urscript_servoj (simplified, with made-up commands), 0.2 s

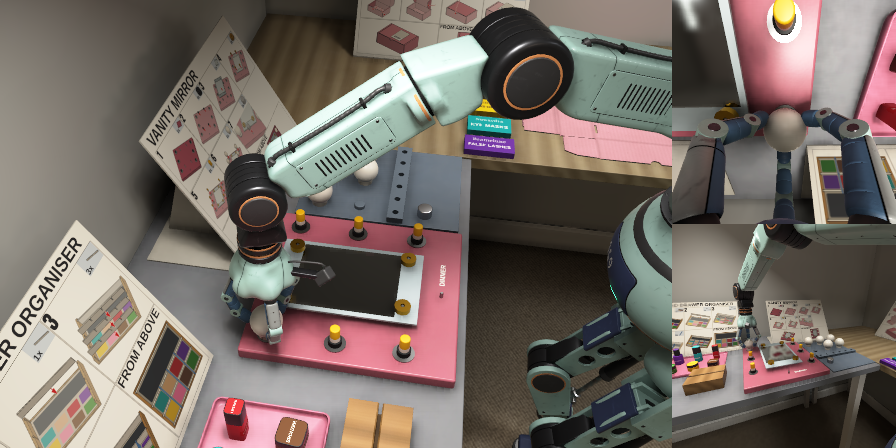R joints -20 59 55 -4 58 -37, 610 226 61, 1 -1 -100, 51 86 0, 42, tips 0 -27 146, 25 16 145, -25 15 145. Torso joints 277. Base. Camera 407 822 841, 12 -72 -68, -99 -17 1
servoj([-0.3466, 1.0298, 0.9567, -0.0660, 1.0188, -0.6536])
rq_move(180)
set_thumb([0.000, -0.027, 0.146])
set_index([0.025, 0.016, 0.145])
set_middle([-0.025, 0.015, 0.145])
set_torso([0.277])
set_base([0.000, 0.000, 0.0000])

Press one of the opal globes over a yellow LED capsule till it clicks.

servoj([-0.3457, 1.0547, 0.9447, -0.0680, 1.0117, -0.6525])
rq_move(207)
set_thumb([0.000, -0.005, 0.135])
set_index([-0.002, 0.000, 0.131])
set_middle([0.003, -0.002, 0.130])
set_base([0.000, 0.000, 0.0001])
